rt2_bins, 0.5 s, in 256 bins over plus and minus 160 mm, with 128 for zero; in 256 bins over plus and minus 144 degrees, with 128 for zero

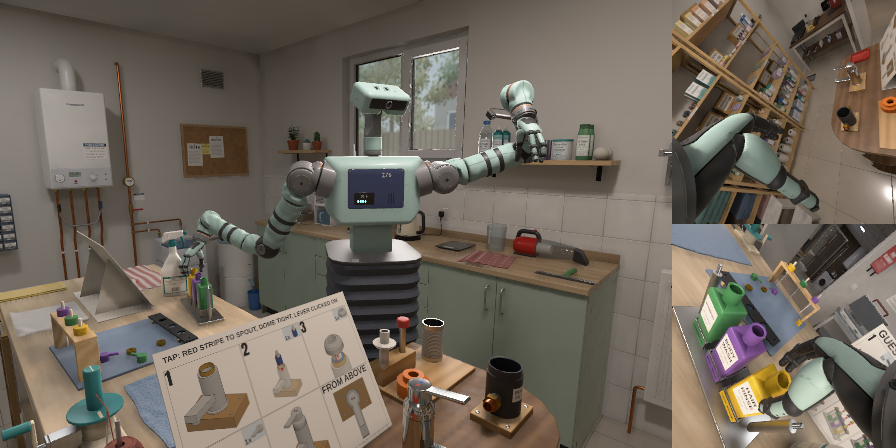R -153 -662 137, 0 0 -100, 77 -63 -1, 50, tips 13 8 105, 18 70 105, 4 71 105. L 317 366 561, 0 0 -100, -100 0 0, 81, tips 13 10 103, 18 -89 104, 3 -90 105. Base. Camera 1360 -246 571, -98 9 -17, 9 100 -1

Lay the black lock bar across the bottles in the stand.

0 148 127 164 128 128 127 95 128 128 128 128 128 128 128 128 128 128 128 128 128 128 128 0 128 128 128 128 128 128 128 128 128 128 128 128
